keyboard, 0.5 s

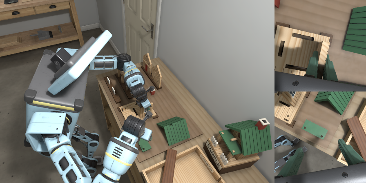R 23 833 480, 17 93 34, 90 0 -44, 80. L 67 970 762, 30 94 14, 42 1 -91, 11. Base. Camera 1923, 0 73 68, 100 0 0

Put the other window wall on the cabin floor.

L> f1 z15
